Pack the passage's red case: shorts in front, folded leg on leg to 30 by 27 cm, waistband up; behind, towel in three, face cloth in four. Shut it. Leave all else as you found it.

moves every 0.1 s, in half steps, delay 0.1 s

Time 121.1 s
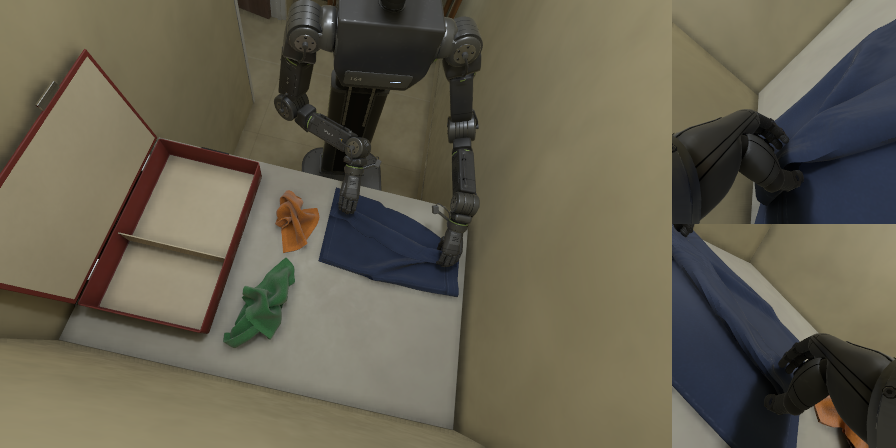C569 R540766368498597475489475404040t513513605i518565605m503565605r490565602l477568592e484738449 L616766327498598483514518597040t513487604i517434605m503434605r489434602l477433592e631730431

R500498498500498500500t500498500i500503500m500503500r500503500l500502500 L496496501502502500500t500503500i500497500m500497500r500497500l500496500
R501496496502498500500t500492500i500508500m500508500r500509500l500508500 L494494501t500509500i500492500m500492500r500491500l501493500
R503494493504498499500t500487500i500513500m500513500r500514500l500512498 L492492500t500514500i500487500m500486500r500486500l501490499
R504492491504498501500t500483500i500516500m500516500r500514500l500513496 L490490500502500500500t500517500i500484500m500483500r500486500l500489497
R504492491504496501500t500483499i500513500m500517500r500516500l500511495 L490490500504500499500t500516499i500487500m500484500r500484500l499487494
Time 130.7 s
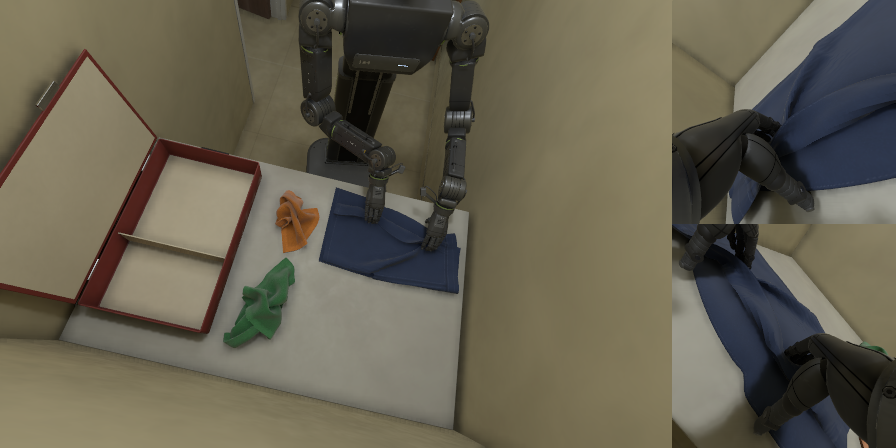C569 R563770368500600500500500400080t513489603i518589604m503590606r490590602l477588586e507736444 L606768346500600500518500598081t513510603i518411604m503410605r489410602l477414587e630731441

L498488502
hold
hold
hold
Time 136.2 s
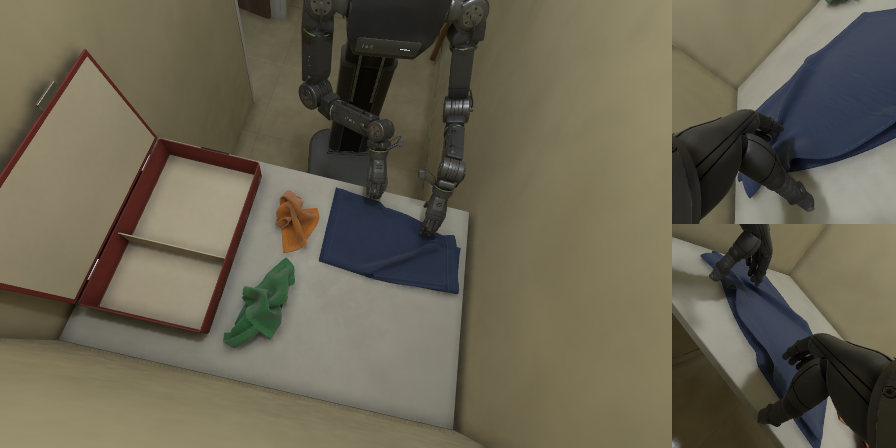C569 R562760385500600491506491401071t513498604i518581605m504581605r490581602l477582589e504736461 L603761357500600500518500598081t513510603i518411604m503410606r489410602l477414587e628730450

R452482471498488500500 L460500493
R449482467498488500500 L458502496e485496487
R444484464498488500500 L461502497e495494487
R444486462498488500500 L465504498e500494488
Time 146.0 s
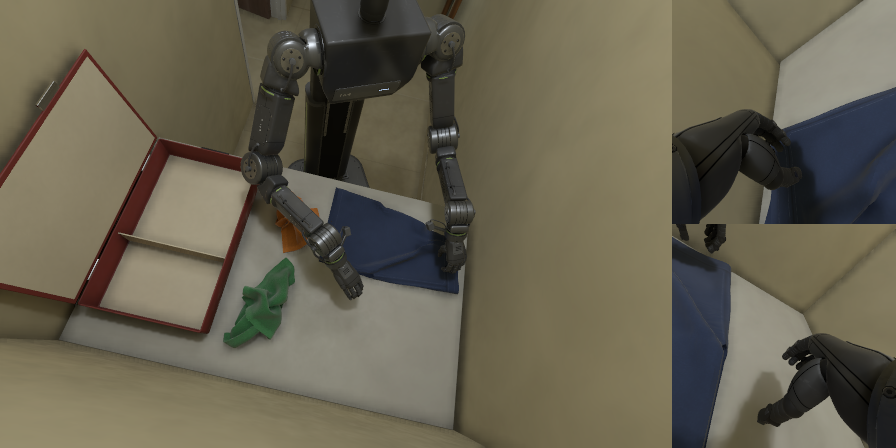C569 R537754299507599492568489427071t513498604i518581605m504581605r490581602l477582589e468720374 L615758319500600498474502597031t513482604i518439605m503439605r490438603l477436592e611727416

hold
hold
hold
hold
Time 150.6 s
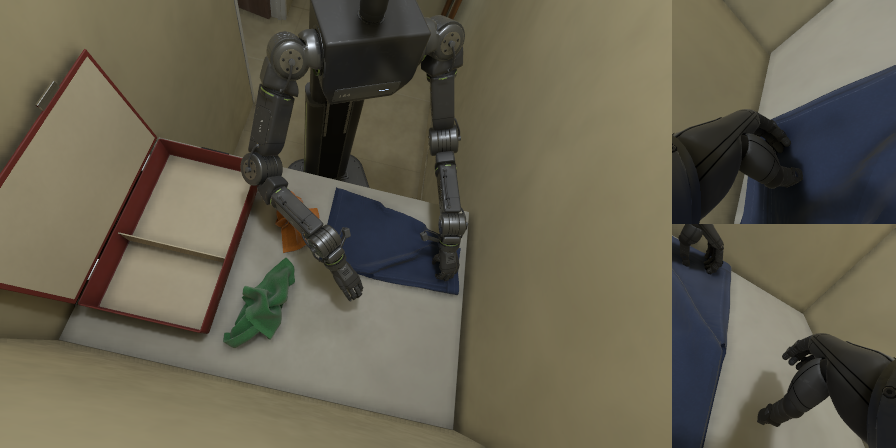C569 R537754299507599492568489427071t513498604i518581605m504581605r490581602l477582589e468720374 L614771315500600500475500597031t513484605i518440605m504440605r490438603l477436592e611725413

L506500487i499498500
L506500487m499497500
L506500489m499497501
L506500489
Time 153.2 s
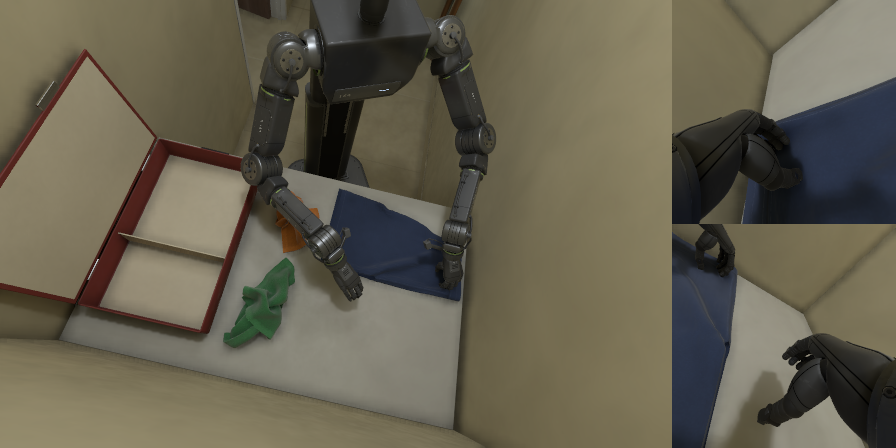C569 R537754298507599492568489427071t513498604i518581605m504581605r490581602l477582589e468720374 L617771309500600499475501597035t513484604i518437605m504435605r489436603l477435592e628707403

L497470505t500514500i500487500m500482499r500487499l500488497
L495468507t500506500m499494500
L493466505498498500500m499502501
L489472508498494500500m499505501
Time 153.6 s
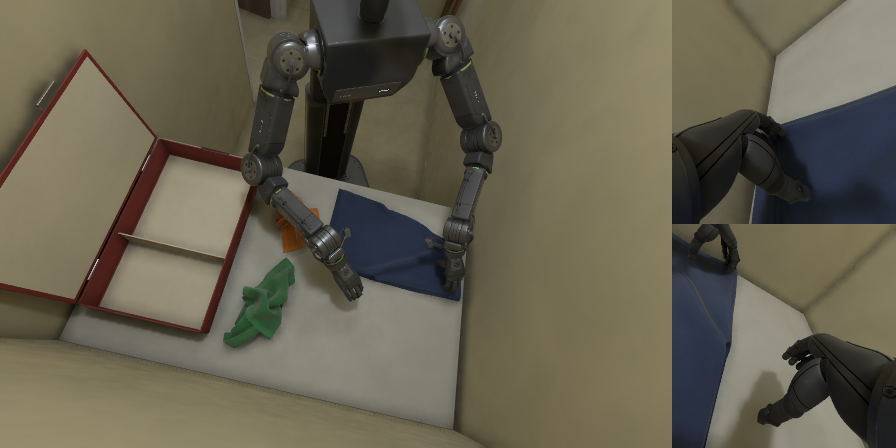C569 R537754298507599492568489427071t513498604i518581605m504581605r490581602l477582589e468720374 L616766309501600499474501597073t513503604i518420605m504415604r489420602l477419589e631704403

L485478509498488500500m500503501
L476484511498482498500
L468486512498478498500
L456488516498476498500
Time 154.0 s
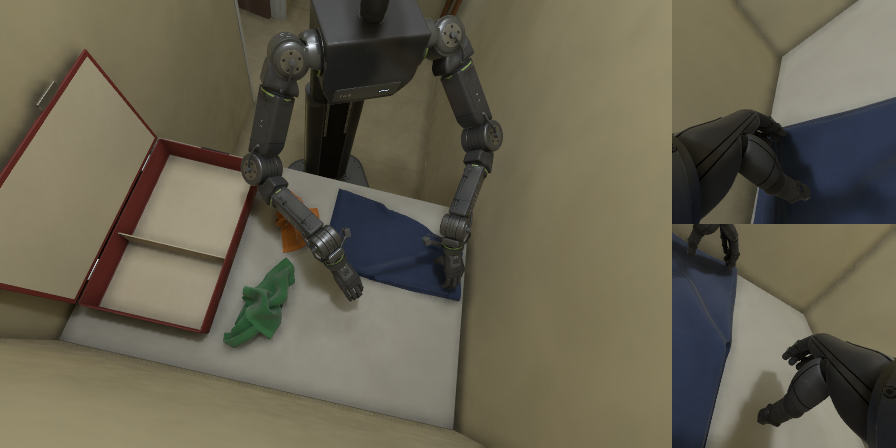C569 R537754298507599492568489427071t513498604i518581605m504581605r490581602l477582589e468720374 L614763311501600498467502594070t513502604i518420605m503419605r489419602l477418589e632704404

L445488521498476498500e482510491
L433488525498476498500e477510488
L424490527498476498500e469512486
L414490531498476498500e461518485
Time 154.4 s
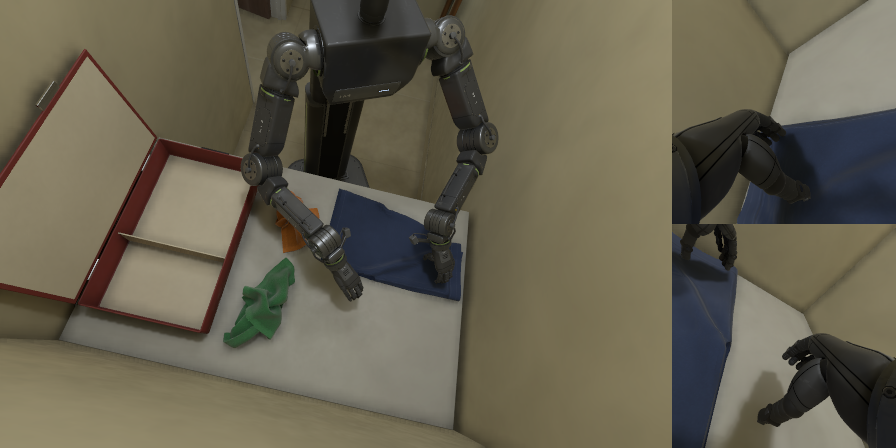C569 R537754298507599492568489427071t513498604i518581605m504581605r490581602l477582589e468720374 L605761314502600497455504589070t513502604i518420605m503419605r489419602l477418589e629706403

L408492532498476498500e452522483
L406492530498478498500e461500469
L406494528498482500500e479440435
L412496529498482500500e484390407
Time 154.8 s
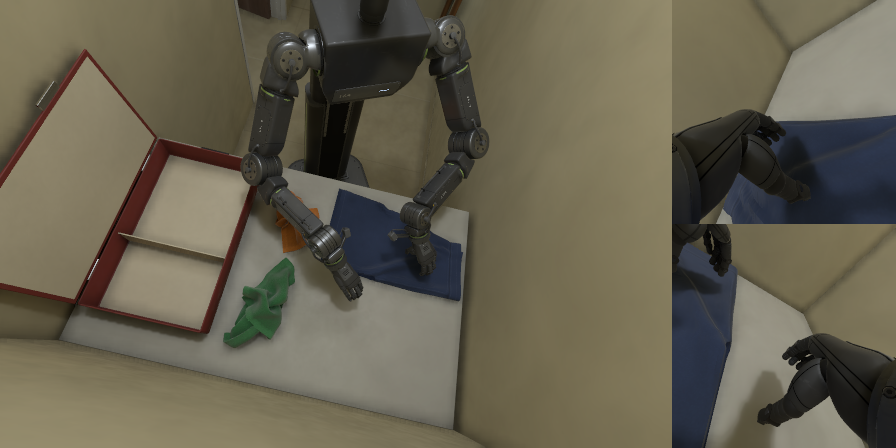C569 R537754298507599492568489427071t513498604i518581605m504581605r490581602l477582589e468720374 L592760318503600496445505583070t513502604i518420605m503419605r489419602l477418589e623709401

L422498531500482498500e470366396
L429498532502482498500e447376404
L432498529502482498500e430394420
L440496526502486498500e427420439
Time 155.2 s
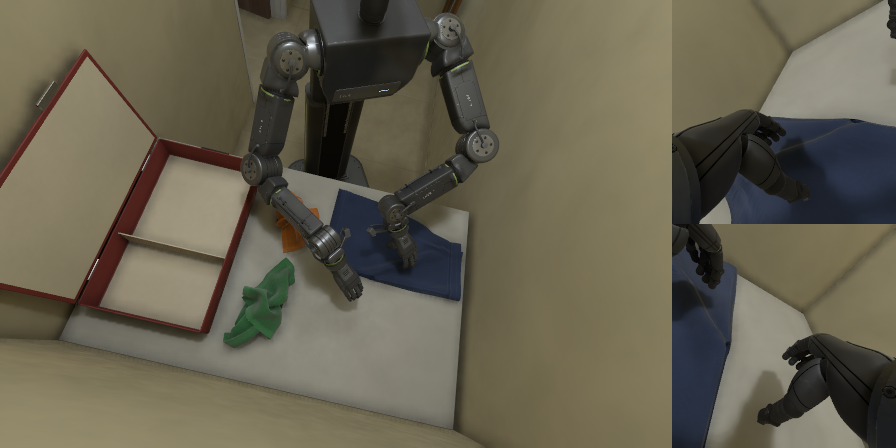C569 R537754298507599492568489427071t513498604i518581605m504581605r490581602l477582589e468720374 L576760323504600495436506577070t513502604i518420605m503419605r489419602l477418589e619692386

L461496518500490498500e448450463
Le470474481
L495498505
hold
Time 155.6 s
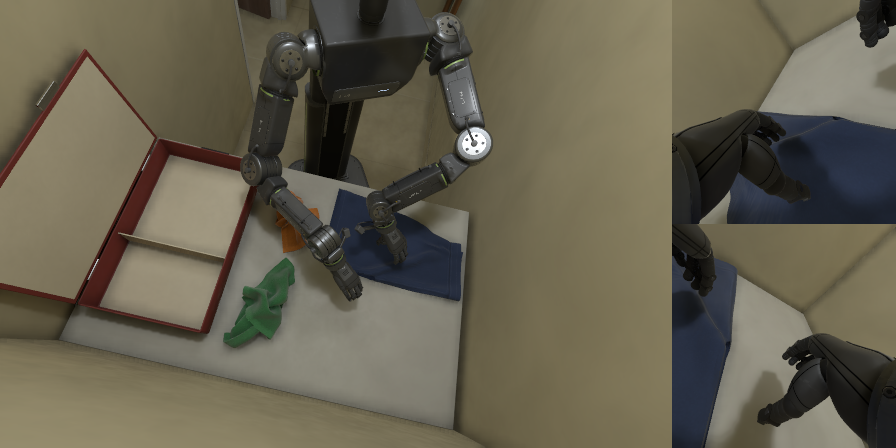C569 R537754298507599492568489427071t513498604i518581605m504581605r490581602l477582589e468720374 L570760325505600495432507573070t513502604i518420605m503419605r489419602l477418589e610682379

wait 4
L503500504
hold
hold
hold
R500496502 L500496502
R500486502e502488498 L500486502e500488500
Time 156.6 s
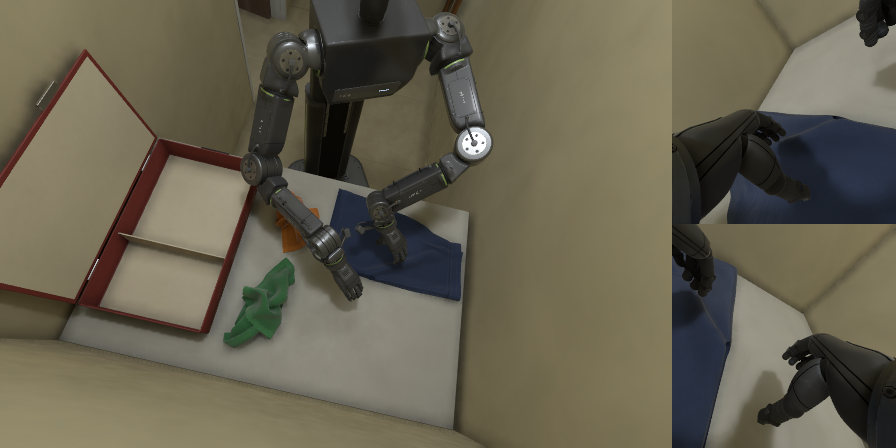C569 R537754298507599492568489427071t513498604i518581605m504581605r490581602l477582589e468720374 L570760325505600495432507573070t513502604i518420605m503419605r489419602l477418589e609681378

R500468502e502470498 L500468502e500470500
R500450502e502454498 L500450502e500454500
R501438504e502444498 L501438504e502444500
R501436504e502442498 L501436504e502442500
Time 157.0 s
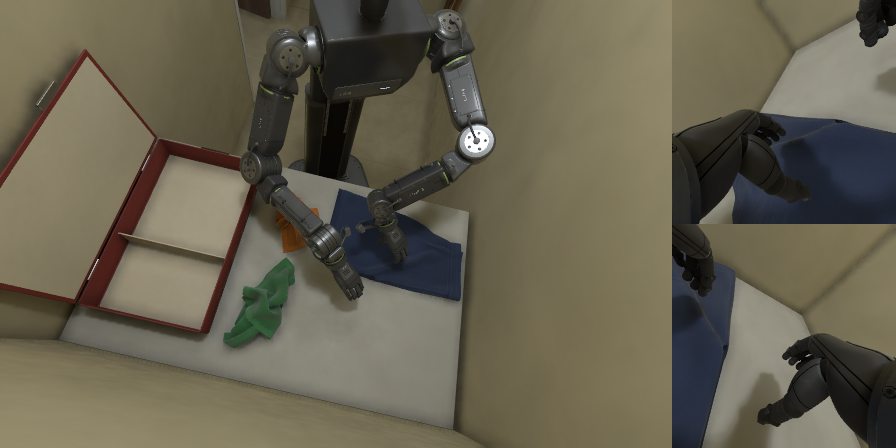C569 R537750298507599492568489427071t513498604i518581605m504581605r490581602l477582589e468716374 L570756325505600495432507573070t513502604i518420605m503419605r489419602l477418589e610677378

R500442502e504444497 L500444502e498446500
R500460502e504454499 L500460502e496458501
hold
hold
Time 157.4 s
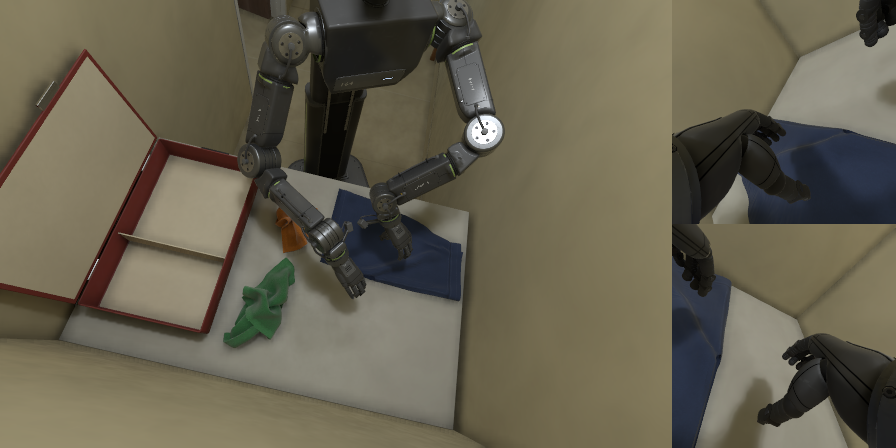C569 R537741298507599492568489427071t513498604i518581605m504581605r490581602l477582589e468707374 L570747325505600495432507573070t513502604i518420605m503419605r489419602l477418589e610668378

hold
hold
B500500501
B499496507
B497489519
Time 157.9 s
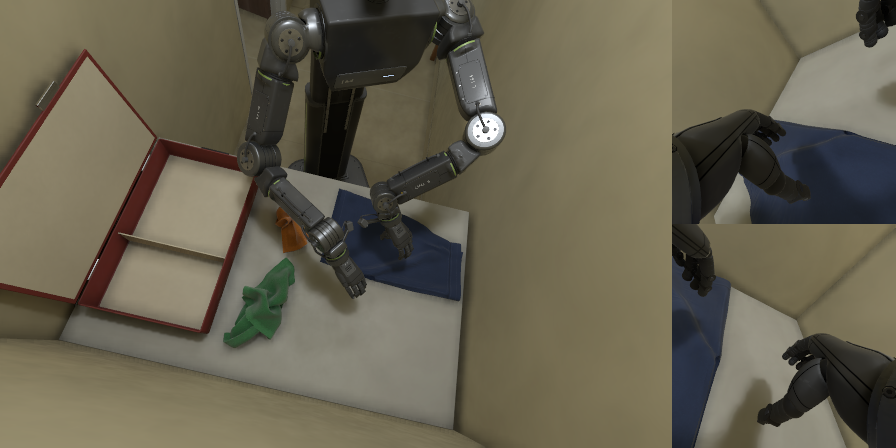C569 R537740298507599492568489427071t513498604i518581605m504581605r490581602l477582589e468706374 L570746326505600495432507573070t513502604i518420605m503419605r489419602l477418589e609667378

B495482532
B494475545
B493469556
B492464565
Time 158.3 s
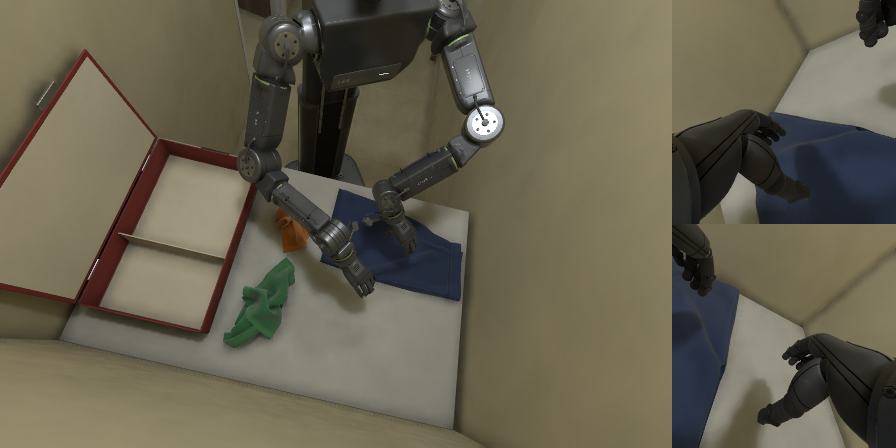C569 R544740299508599493574489434071t513498604i518581605m504581605r490581602l477582589e468706368 L574746329505600495426507567070t513502604i518420605m503419605r489419602l477418589e608667385

B492460570
B492458574
B491458576
B491459575
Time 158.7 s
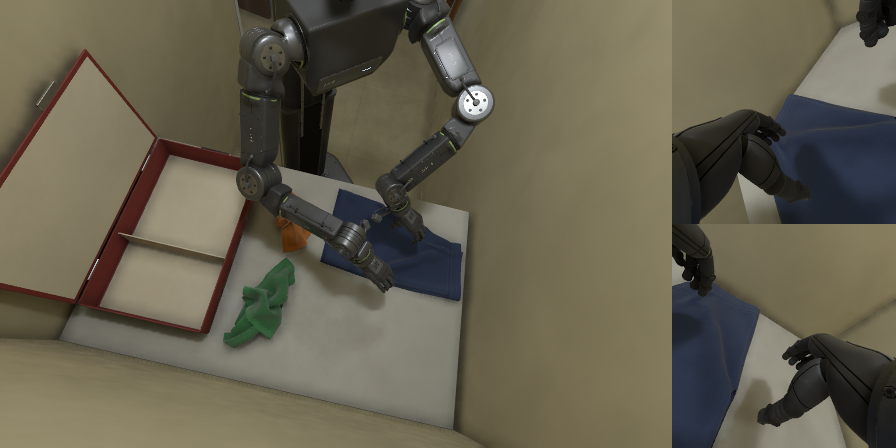C569 R558740303509599495586489450071t513498604i518581605m504581605r490581602l477582589e469706355 L581746339506600496414507550070t513502604i518420605m503419605r489419602l477418589e604667401

B492461570
B493464564
B493469555
B494475544
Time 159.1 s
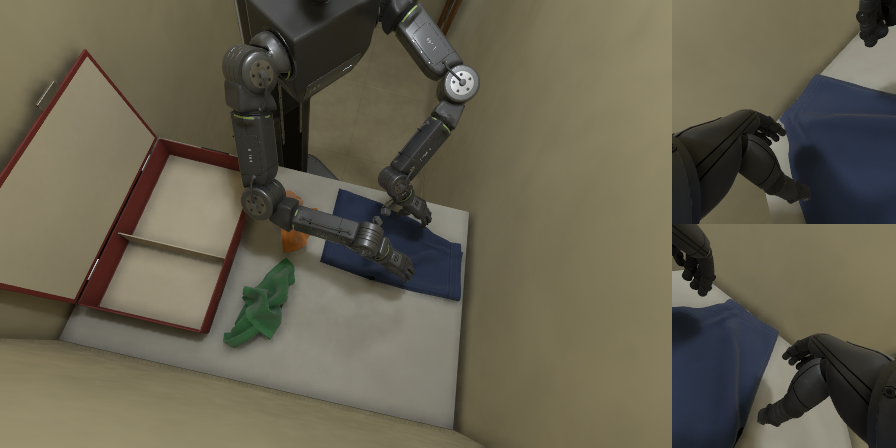C569 R571740310510599497595489469071t513498604i518581605m504581605r490581602l477582589e474706342 L586746350507600498405507531070t513502604i518420605m503419605r489419602l477418589e596667415

B496483532
B498490519
hold
hold
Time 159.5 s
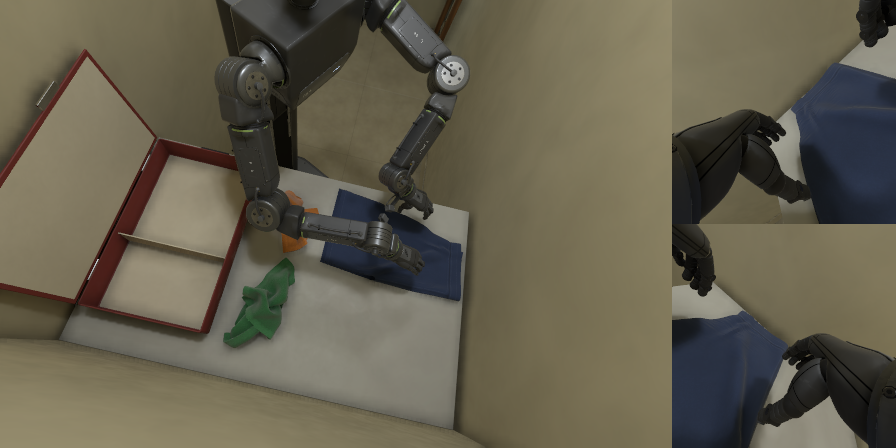C569 R577740314510599498597489479071t513498604i518581605m504581605r490581602l477582589e478706336 L588746355507600499402507521070t513502604i518420605m503419605r489419602l477418589e591667422

hold
L498498502
hold
hold
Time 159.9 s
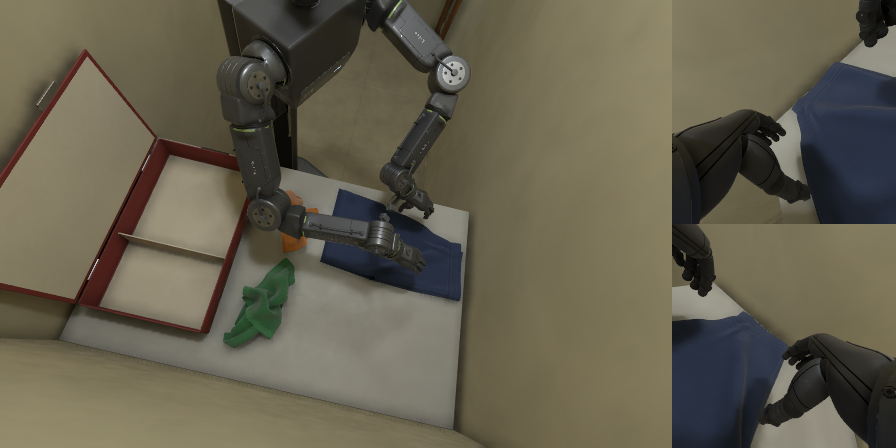C569 R577740314510599498597489479071t513498604i518581605m504581605r490581602l477582589e477706336 L589746355507600499402507521070t513502604i518420605m503419605r489419602l477418589e591667421

hold
hold
R500508502t500496500i500504500m500504500r500504500l500503499 L498508502t500503500i500496500m500497500r500496500l500497499
R500520500500500502500t500491499i500506500m500508500r500507500l500506497 L498516502500500502500t500508499i500492499m500491500r500492501l500494497e492504489
R498534498501500504500 L496528501m500492500r500494500e490506492
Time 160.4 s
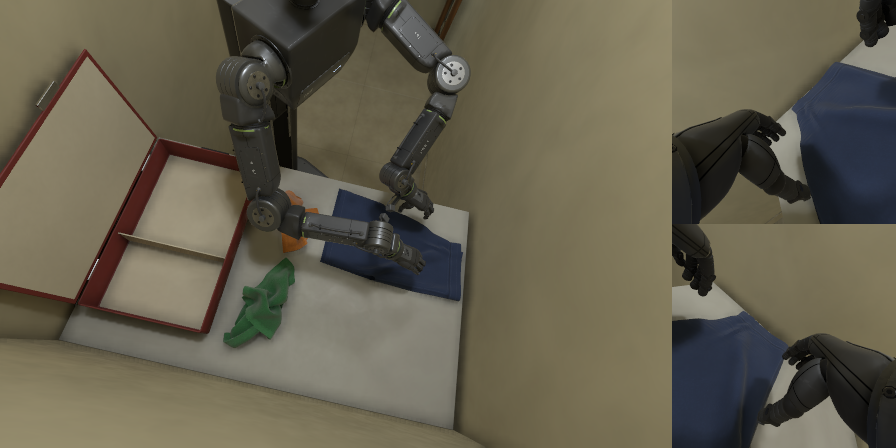C569 R577741314510599498597489479072t513497604i518582605m504582605r490582602l476583589e477706336 L589746355507600499402507521072t513503604i518418605m503418605r489418602l477418589e591667421

R499540496501500504500t500496499i500504499r500505500 L496532501501500504500i500496499r500495500
R499546494501500506500 L496538499t500502500i500498500
R499550494501500506500 L496542501501500504500
R499554494501500506500 L496546501501500504500
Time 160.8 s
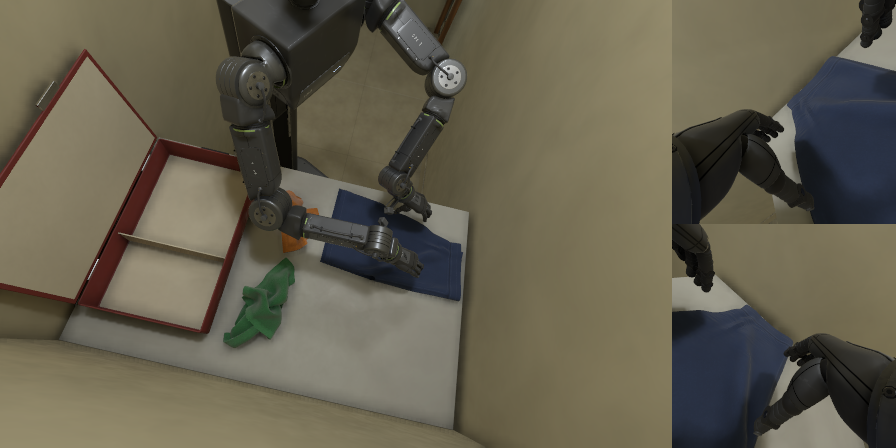C569 R577747313508600499598492479080t513490603i518588605m504589605r490589602l476587586e478706337 L588751355505600499402505521081t512510603i518411604m503411605r489410602l477413586e589669420

R499558494501500506500 L496548501499500504500
R499558494499500506500 L494548501499500504500
R499556494499502506500 L494546499499500504500
R499552494499502506500 L494544501501500504500
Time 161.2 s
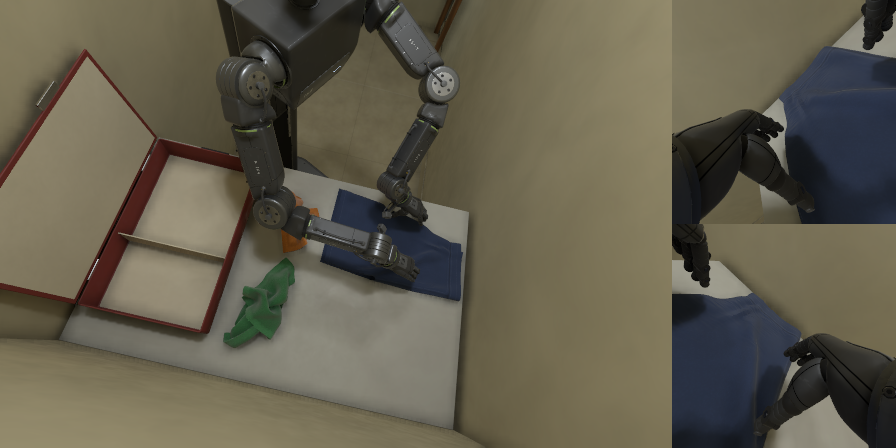C569 R577756312505600500598495479080t513490603i518588605m504589605r490590602l476588586e481707339 L588759355503600499402503521081t512511603i518411604m503411605r489410602l477412586e586674420

R499548494501500506500 L496540501e480520494
R499542496501500506500 L496536501500500502500
R499536496 L496528501500500502500
L498520500500500502500
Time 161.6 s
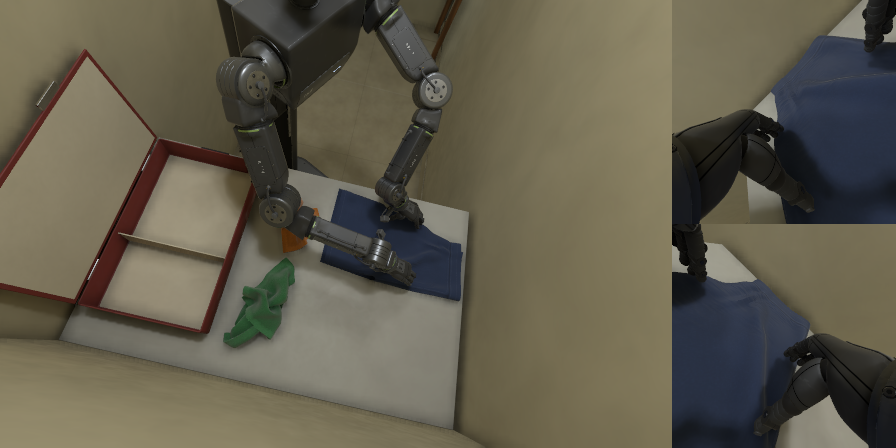C569 R577765311501600500598499479080t513490603i518588605m504589605r490590602l476588586e485707340 L587766354501600500402501521081t512511603i518411604m503411605r489410602l477412586e583679419

R500512502 L498510502
hold
R498500502
hold
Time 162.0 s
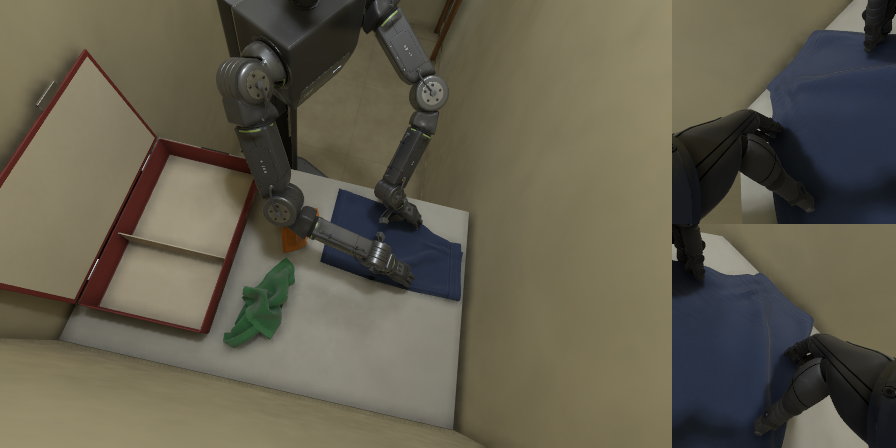C569 R577768310500600500598500479080t513490603i518588605m504589605r490590602l476588586e486707341 L586769354500600500402500521081t512511603i518411604m503411605r489410602l477412586e582680418

hold
R498502502 L498500502
R498508502 L498506502
R499516504 L498512502
R498520502 L500516502
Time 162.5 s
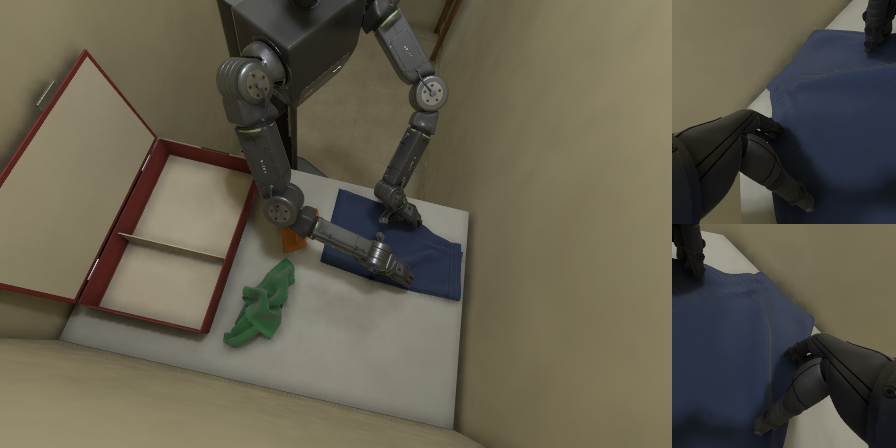C569 R577769310500600500598500479080t513490603i518588605m504589605r490590602l476588586e486707341 L586769354500600500402500521081t512511603i518411604m503410605r489410602l477412586e582680418

R498518502 L500514502
R500514502 L498512502
R501512504 L498510502
Rm500501500 L500508502
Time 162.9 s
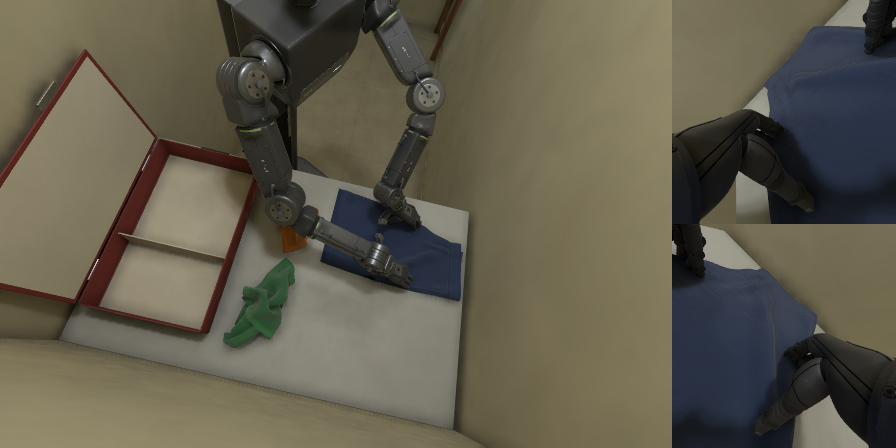C569 R577771310501600500598499479080t512490603i518588605m504589605r490590602l476588586e488707341 L586771354500600500402500521081t512511603i518411604m503410605r489410602l477412586e580682418

R498508502m500501500
R498506502t501500500
Ri500502499
Lm501501501
R498508502i500503499
Rt502500500 Lm501501501
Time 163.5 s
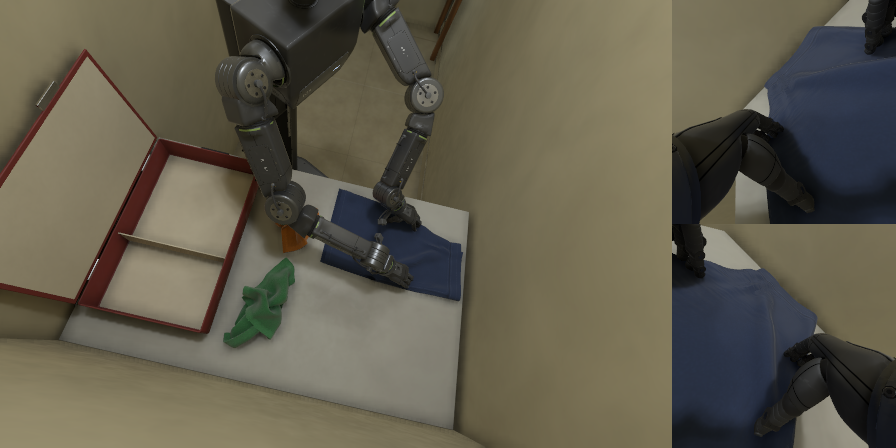C569 R577771311501600500598499479080t512489603i517587605m503589605r490590602l476588586e488707342 L586771354501600500402501521081t512511603i518411604m503410605r489410602l477412586e580683418

Lt501499500
Ri501502499m500501501
R500506502t502501500
L500504502m501502501
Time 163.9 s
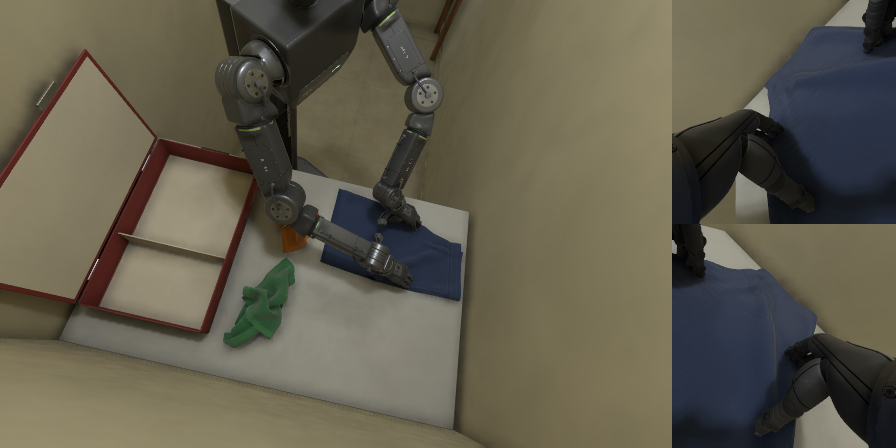C569 R577771310501600499598499479080t512489603i518590604m503589605r490590602l476588586e488707342 L586771354501600500402501521081t513511603i518411604m503410605r489410602l477412586e580683418

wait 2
Rt501502500m500502500
Rt500507502i500499500m500500501r500499500l500499501 Lt500493503i500502501m500503501r500502500l500501501
Rt499512502i500495501m500496500r500495500l500497502 L500506502t500489502i500505501m500506500r500505500l500503502
Ri500495501 Lr500505500
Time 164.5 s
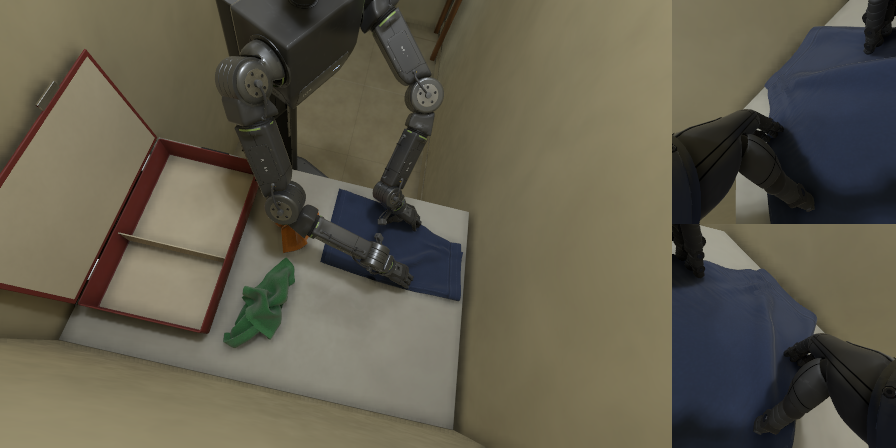C569 R577771310501600499598498479080t513491603i518587605m503589606r490589602l476587586e488707342 L586771354501600500402501521081t513509603i518412604m503410605r489411602l477413586e580683418

Ri500497500m500496500r500496500l500497502 Li500506501r500505500l500503502
Rt500507500i500499499m500495500r500496500l500496502 Lt500493501i500507501m500507501r500505500l500504502
Rt501507500m500494500r500496500 Lm500507501r500505500
Rr500496500l500497501 Lt500493500i500506500r500505500l500503501
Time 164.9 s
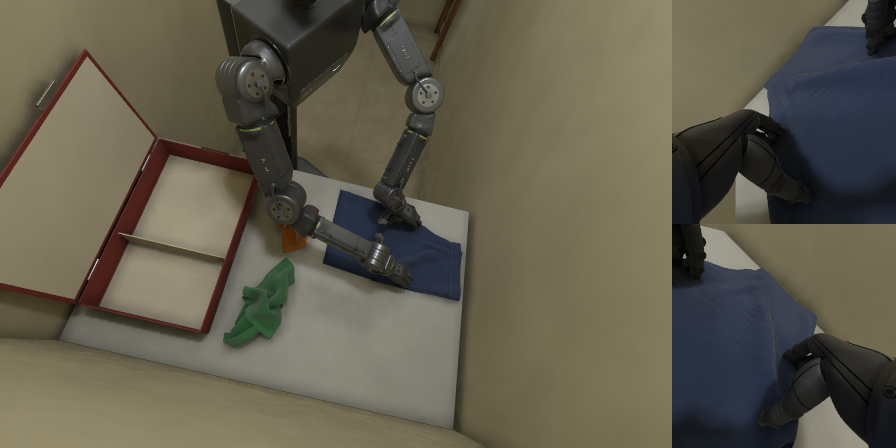C569 R577771310501600500598499479074t512498604i518583606m503586605r490583602l476582589e488707342 L587771354501600500402501521076t512504604i518417605m503413604r489418602l477418589e580683418

R496506503t501507500i500500499m500494500r500496500l500497501 Li500505500m500506501r500505500l500503501
Rt500508501i500504499m500494501r500495500 Lt500494500i500505500m500506501r500505500
Rm500494501r499495500l500495502 Lt500493500i500506500r500505500l500505502
Rt500507501m500494501r499495500l501490502 Lt500493500i500506500m500506500r500505500l500510502
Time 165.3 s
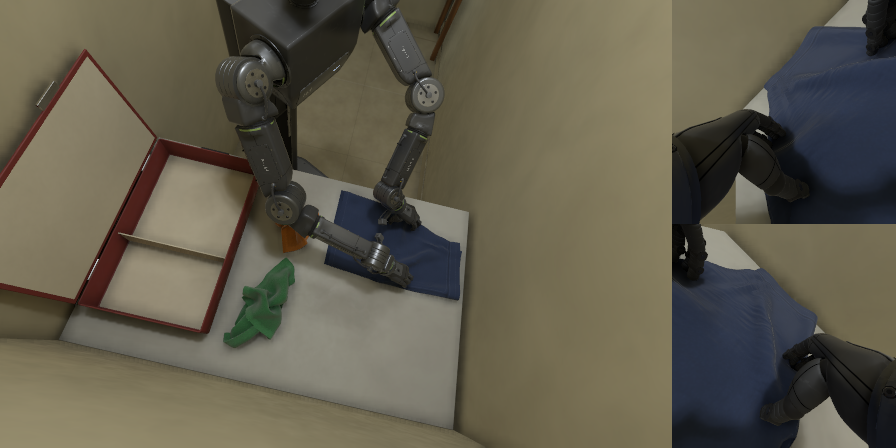C569 R577771311501600500598499479068t512502604i517584606m503582605r490578602l476579590e488707342 L586771354501600500402501521069t512500604i518421605m503415605r490424602l477421590e580682418

R498508500r500495500 Lt500493500i500507500r500505500
Rt501505500r500495500l500494500 Lt500493501i500507501m500506501r500505500l500506500
Rm500495500r500495500l500496500 Lt500492501i500507501m500506501r500505500l500504500
Rr500495500l500496500 Lm500506501r500505500l500505500
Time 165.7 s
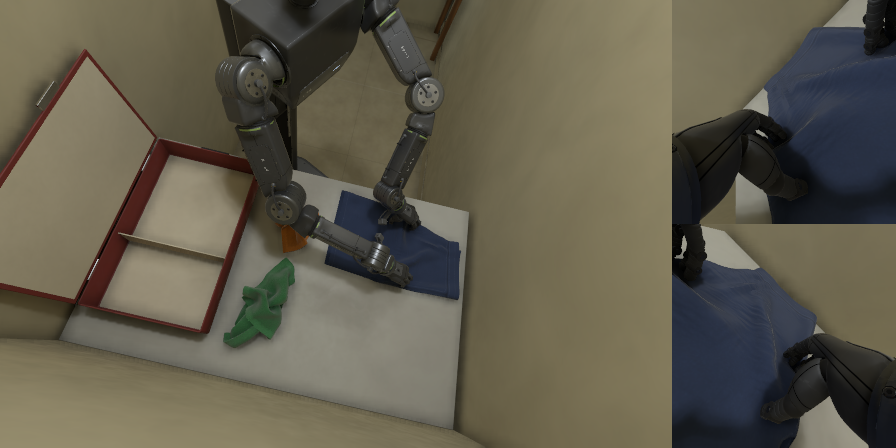C569 R577771311501600500598499479068t512503604i517586605m503582605r489572602l477569592e488707342 L586771354501600500402501521062t512497604i518426605m503419605r490430602l477431592e580682418

R498506502t500506500m500495500r500495500l500495500 L500506502t500495500r500505500l500505500
Rm500494500r500495500l500495500 Li500504500m500505500r500505500l500505500
Rr500495500l500495500 Lt500496500m500505500r500505500l500505500
R498508500t501506500r500495500l500495500 Lt500495500i500504500m500505500r500505500l500505500
